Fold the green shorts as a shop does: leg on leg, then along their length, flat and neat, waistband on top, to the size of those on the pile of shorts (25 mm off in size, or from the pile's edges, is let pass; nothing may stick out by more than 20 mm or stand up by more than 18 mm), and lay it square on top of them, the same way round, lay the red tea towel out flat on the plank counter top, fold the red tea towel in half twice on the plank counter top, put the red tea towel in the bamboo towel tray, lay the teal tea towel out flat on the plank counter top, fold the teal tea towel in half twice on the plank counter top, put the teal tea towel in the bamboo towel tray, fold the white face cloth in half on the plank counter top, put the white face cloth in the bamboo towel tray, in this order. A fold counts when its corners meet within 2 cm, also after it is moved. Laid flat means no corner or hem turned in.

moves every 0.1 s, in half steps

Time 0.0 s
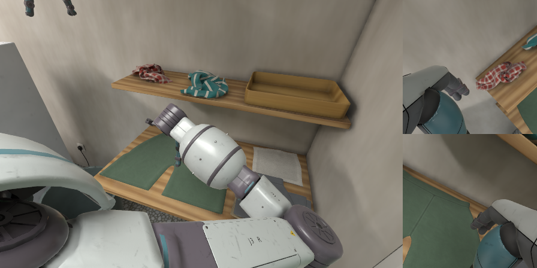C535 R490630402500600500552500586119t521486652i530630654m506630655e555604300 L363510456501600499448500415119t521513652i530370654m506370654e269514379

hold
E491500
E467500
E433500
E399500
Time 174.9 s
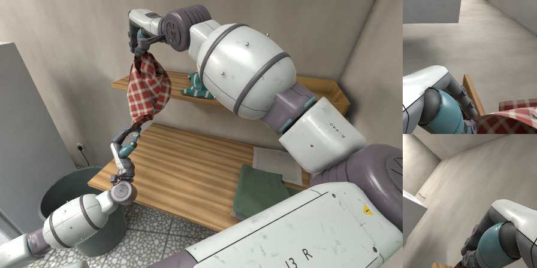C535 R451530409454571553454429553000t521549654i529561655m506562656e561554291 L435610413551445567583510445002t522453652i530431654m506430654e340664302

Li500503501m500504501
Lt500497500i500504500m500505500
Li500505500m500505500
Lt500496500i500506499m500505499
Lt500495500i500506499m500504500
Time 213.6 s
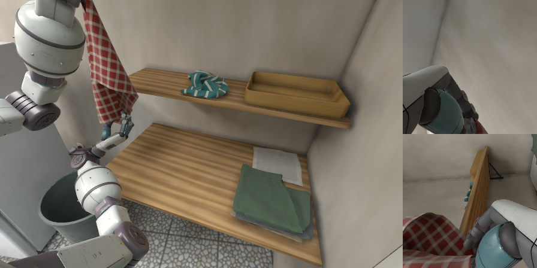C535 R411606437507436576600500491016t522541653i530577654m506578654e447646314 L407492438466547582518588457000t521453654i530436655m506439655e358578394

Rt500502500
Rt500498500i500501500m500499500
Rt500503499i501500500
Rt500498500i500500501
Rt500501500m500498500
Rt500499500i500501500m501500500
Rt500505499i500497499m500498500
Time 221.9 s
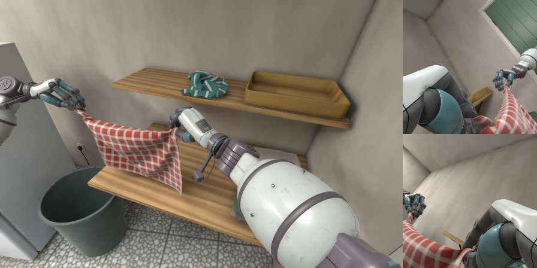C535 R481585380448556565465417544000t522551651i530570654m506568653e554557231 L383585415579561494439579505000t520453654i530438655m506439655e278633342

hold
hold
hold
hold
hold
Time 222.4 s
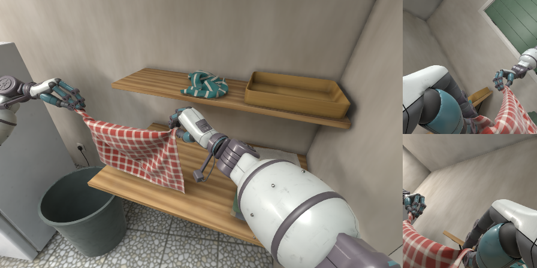C535 R481585380448556565465417544000t522551651i530570654m506568653e554557231 L383585415579561495439579505000t520453654i530438655m506439655e278633342

hold
hold
hold
hold
hold
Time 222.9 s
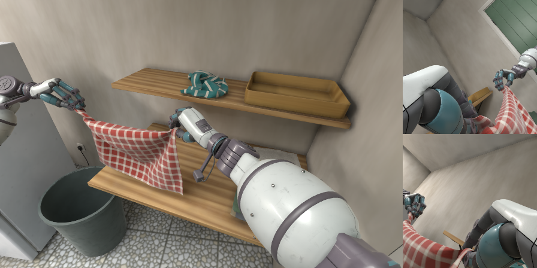C535 R481585380448556565465417544000t522551651i530570654m506568653e554557231 L383585415579561495439579505000t520453654i530438655m506439655e278633342

hold
hold
hold
hold
hold
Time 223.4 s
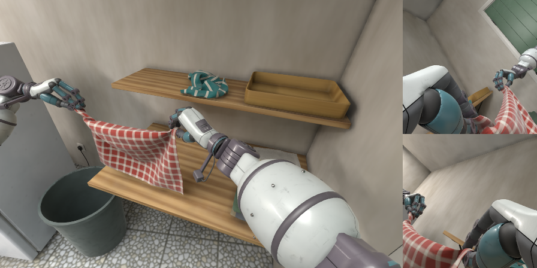C535 R481585380448556565465417544000t522551651i530570654m506568653e554557231 L383585415579561495439579505000t520453654i530438655m506439655e278633342

hold
hold
hold
hold
hold
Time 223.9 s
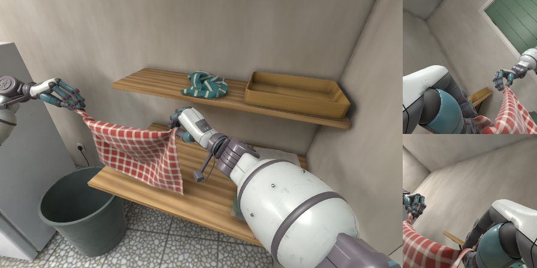C535 R481585380448556565465417544000t522551651i530570654m506568653e554557231 L383585415579561495439579505000t520453654i530438655m506439655e278633342

hold
hold
hold
hold
hold
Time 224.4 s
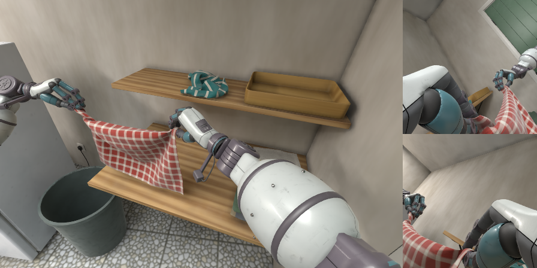C535 R481585380448556565465417544000t522551651i530570654m506568653e554557231 L383585415579561495439579505000t520453654i530438655m506439655e278633342

hold
hold
hold
hold
hold
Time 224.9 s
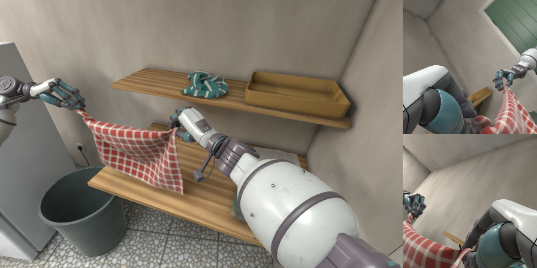C535 R481585380448556565465417544000t522551651i530570654m506568653e554557231 L383585415579561495439579505000t520453654i530438655m506439655e278633342

hold
hold
hold
hold
hold
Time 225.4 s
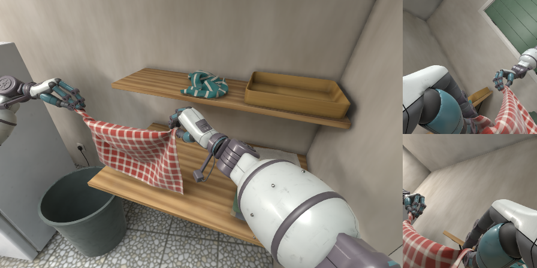C535 R481585380448556565465417544000t522551651i530570654m506568653e554557231 L383585415579561495439579505000t520453654i530438655m506439655e278633342

R502500498
R504502496 L498502498
R507504493 L498504496
R509504493 L496504496
R511504491 L496504496
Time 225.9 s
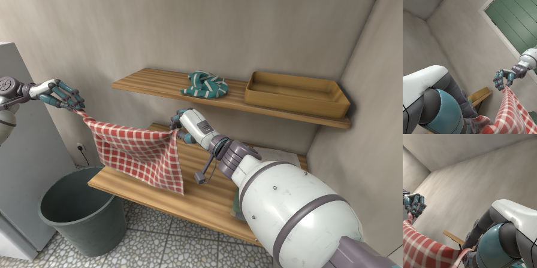C535 R483586379448556565465417544000t522551651i530570654m506568653e554557230 L382586415579561495439579505000t520453654i530438655m506439655e278634341

R513504491 L496504496
R513506491 L496506496
R513506491 L494506497
R511506491 L494506497
R509504491 L496504496
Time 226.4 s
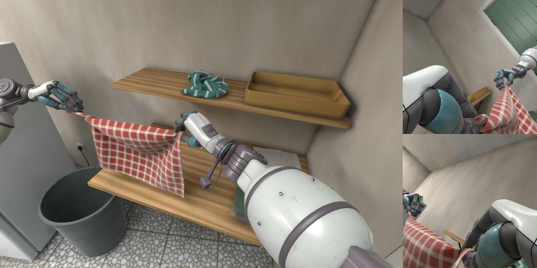C535 R486587377448556565465417544000t522551651i530570654m506568653e554556227 L381587414579561495439579505000t520453654i530438655m506439655e277634340

R507504493 L496504496
R508502495
R504502498
hold
hold
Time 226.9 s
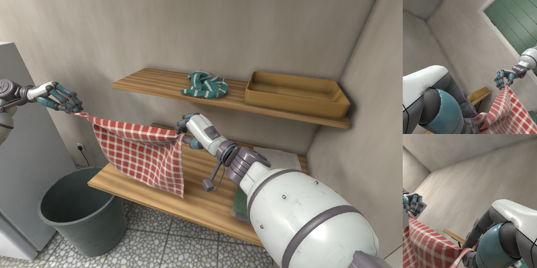C535 R487588376448556565465417544000t522551651i530570654m506568653e553556226 L381588413579561495439579505000t520453654i530438655m506439655e276635339

hold
hold
hold
hold
hold
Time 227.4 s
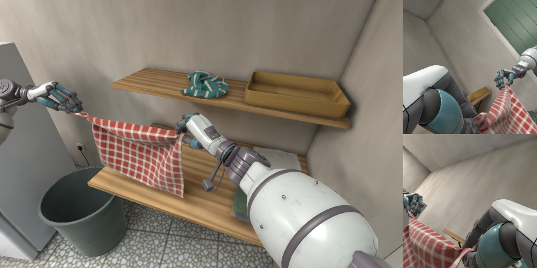C535 R487588376448556565465417544000t522551651i530570654m506568653e553556226 L381588413579561495439579505000t520453654i530438655m506439655e276635339

hold
hold
hold
hold
hold
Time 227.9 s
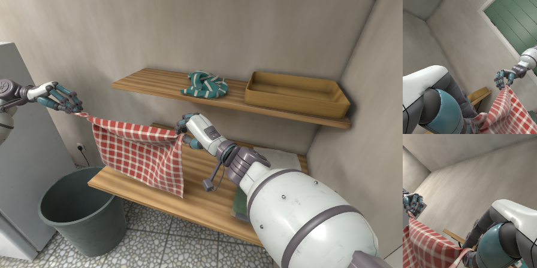C535 R487588376448556565465417544000t522551651i530570654m506568653e553556226 L381588413579561495439579505000t520453654i530438655m506439655e276635339

hold
hold
hold
hold
hold
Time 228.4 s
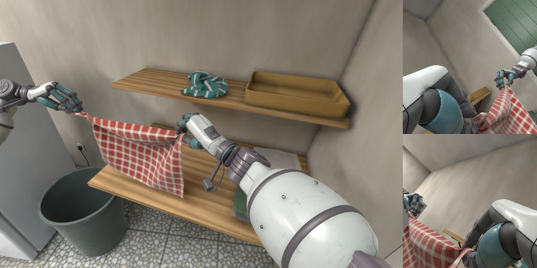C535 R487588376448556565465417544000t522551651i530570654m506568653e553556226 L381588413579561495439579505000t520453654i530438655m506439655e276635339

hold
hold
hold
hold
hold
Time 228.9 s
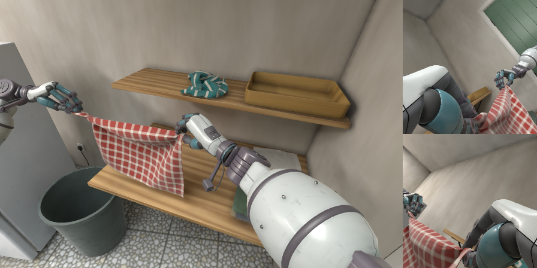C535 R487588376448556565465417544000t522551651i530570654m506568653e553556226 L381588413579561495439579505000t520453654i530438655m506439655e276635339

hold
hold
hold
L500500500498500500500
L500500500494500503500
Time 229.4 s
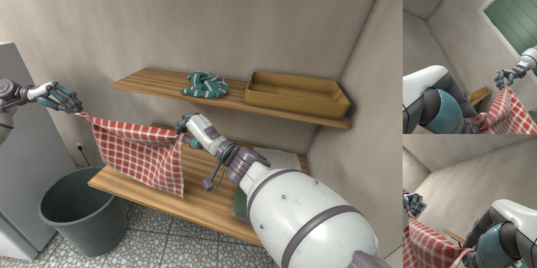C535 R487588376448556565465417544000t522551651i530570654m506568653e553556226 L381588413579561494439579504000t520453654i530438655m506439655e276635339

L500500502490502503500
L500498502482502506500
L500500504476502506500
L500500504472502506500
L500500504469502509500
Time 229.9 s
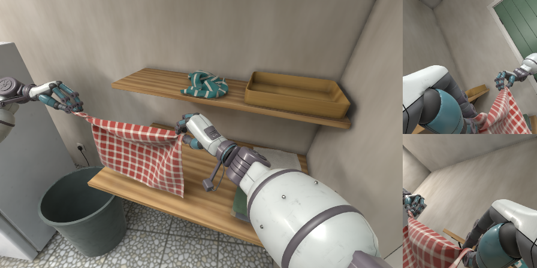C535 R487588376448556565465417544000t522551651i530570654m506568653e553556226 L381588413576563482435576492000t520453654i530438655m506439655e274631342

L502500504467502509500
L501500506467502509500
L502502504467504509500
L502498504467504509500
L502502504467502509500
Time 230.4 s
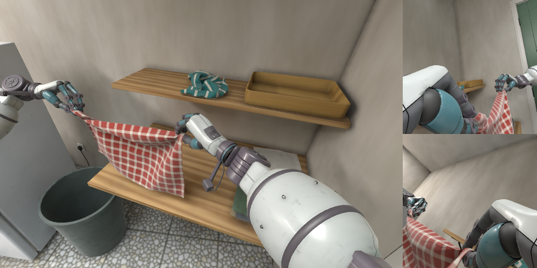C535 R487588376448556565465417544000t522551651i530570654m506568653e553556226 L381588413569560461429565473000t520453654i530438655m506439655e272626347

L500502504467502509500
L500500504469502509500
L503502506467502509500
L502502504467502509500
L502504504467502509500
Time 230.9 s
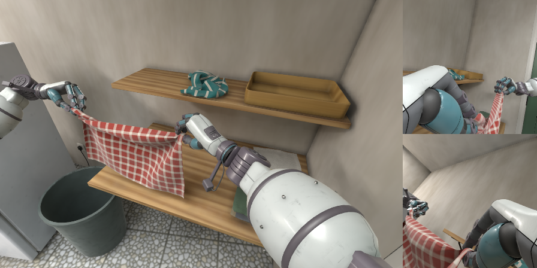C535 R487588376448556565465417544000t522551651i530570654m506568653e553556226 L381588414564551442423548458000t520453654i530438655m506439655e271622350

L500502504467502509500
L500502502467502509500e493484511
L500502502466500507500
L502504502468500507500
L502504502467500509500
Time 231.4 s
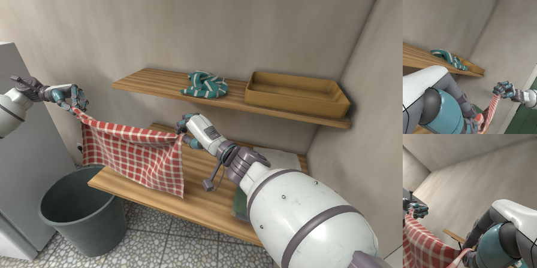C535 R487588376448556564465417544000t522551651i530570654m506568653e553556226 L381588414559536428420528447000t520453654i530437655m506439655e270619352

L500504502467500509500
L500504502467500509500
L500504502466500507500
L502504502466500507500
L502504500467500509500
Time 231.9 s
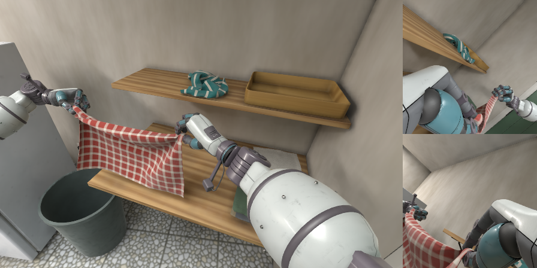C535 R487588376448556565465417544000t522551651i530570654m506568653e553556226 L382588414557517419418505443000t520453654i530437655m506439655e269617353

L500504500467500509500e488486501
L500504500467500509500
L500504500467500509500
L502506500466500507500
L500504500470500507500
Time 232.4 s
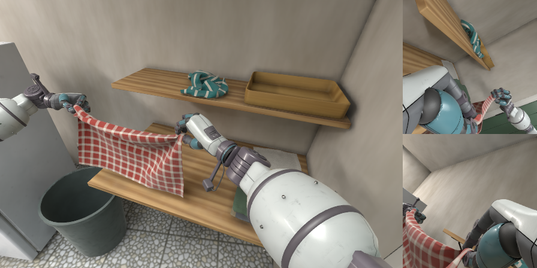C535 R487588376448556565465417544000t522551651i530570654m506568653e553556226 L382588414556498417418483445000t520453654i530437655m506439655e267615353

L500504500474500506500
L500502500480500506500
L500502500484500503500
L500500500
hold
